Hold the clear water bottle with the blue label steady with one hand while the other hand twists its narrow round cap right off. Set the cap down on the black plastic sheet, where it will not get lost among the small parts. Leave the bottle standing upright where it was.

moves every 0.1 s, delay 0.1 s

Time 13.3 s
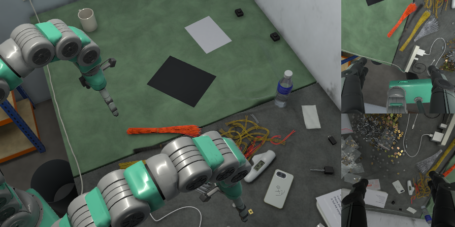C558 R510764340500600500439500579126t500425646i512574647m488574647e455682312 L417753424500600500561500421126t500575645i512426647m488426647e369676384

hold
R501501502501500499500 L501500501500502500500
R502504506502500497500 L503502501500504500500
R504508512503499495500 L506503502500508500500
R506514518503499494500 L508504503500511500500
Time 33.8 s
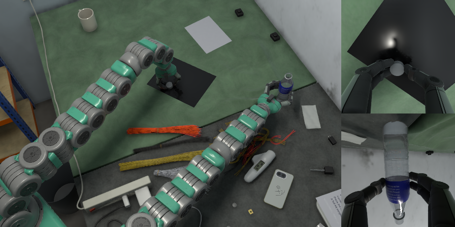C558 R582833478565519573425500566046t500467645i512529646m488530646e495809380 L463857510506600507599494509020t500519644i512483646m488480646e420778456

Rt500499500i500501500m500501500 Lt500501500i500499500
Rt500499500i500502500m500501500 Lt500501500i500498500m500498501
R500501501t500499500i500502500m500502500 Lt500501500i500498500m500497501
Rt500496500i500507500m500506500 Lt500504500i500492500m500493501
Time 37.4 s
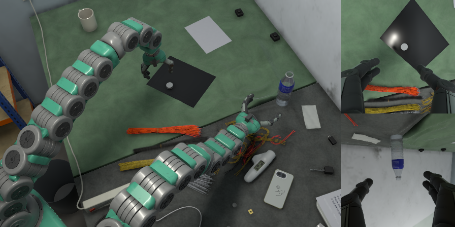C558 R557821450565519573425500566110t500435646i512562647m488562647e484761367 L455823501506600507599494509079t500549645i512453647m488453647e412741447

hold
hold
hold
hold
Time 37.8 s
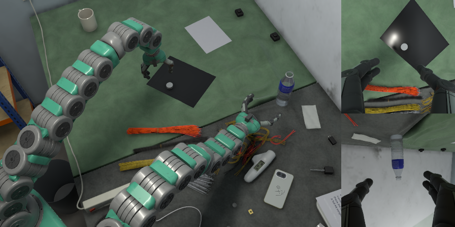C558 R557821450565519573425500566110t500435646i512562647m488562647e484761367 L455823501506600507599494509079t500549645i512453647m488453647e412741447

done
